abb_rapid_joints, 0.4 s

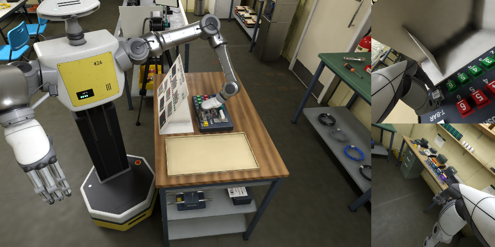R joints 79 66 -37 102 -107 98 -133, 606 -222 423, 0 0 -100, 100 0 0, 104, tips 9 -10 133, 25 112 135, 7 113 135, -11 113 131. L joints 46 100 -91 97 -41 67 43, 338 488 60, -1 -3 -100, 44 90 -4, 9, tips 16 -33 134, 17 -68 136, 7 -48 68, -11 -47 60. Torso joints 787. Base. Camera 1033 -152 899, -59 43 -69, 57 82 3
T_ROB_R: MoveAbsJ [79.2,65.8,-37.0,101.6,-106.8,98.3,-132.8], vmax, fine, tool0;
T_ROB_R: g_MoveTo 103.7;
T_ROB_R: Set_thumb [8.8,-10.0,133.1];
T_ROB_R: Set_index [24.9,112.2,134.9];
T_ROB_R: Set_middle [6.5,112.7,135.3];
T_ROB_R: Set_ring [-11.4,113.1,131.3];
T_ROB_L: MoveAbsJ [45.6,100.3,-90.9,97.0,-40.7,66.7,42.6], vmax, fine, tool0;
T_ROB_L: g_MoveTo 9.2;
T_ROB_L: Set_thumb [15.7,-32.8,133.6];
T_ROB_L: Set_index [16.6,-68.1,135.8];
T_ROB_L: Set_middle [6.6,-48.4,67.5];
T_ROB_L: Set_ring [-10.8,-46.9,60.2];
Set_torso [787.4];
Set_base [0.0,0.0,0.0];

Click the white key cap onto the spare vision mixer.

T_ROB_L: MoveAbsJ [46.5,102.0,-90.0,98.1,-40.8,68.3,43.6], vmax, fine, tool0;
T_ROB_L: g_MoveTo 28.5;
T_ROB_L: Set_thumb [12.9,-18.1,134.3];
T_ROB_L: Set_index [15.7,-83.3,136.0];
T_ROB_L: Set_middle [6.6,-46.4,78.2];
T_ROB_L: Set_ring [-10.7,-43.4,70.1];
Set_base [-0.1,0.1,0.0];
